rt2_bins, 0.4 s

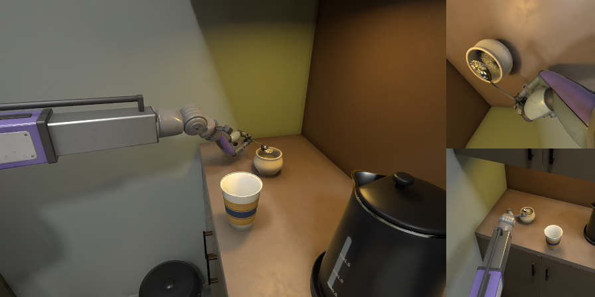R 906 -168 73, 100 1 -1, -1 1 -100, 0, tips 15 40 122, 23 52 120, 6 52 123, -8 29 64, -17 31 56. Camera 389 -696 422, 54 70 -46, 78 -62 -2

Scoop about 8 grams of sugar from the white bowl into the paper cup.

0 124 128 125 96 132 128 254 128 128 128 128 128 128 128 128 128 128 128 128 128 128 128
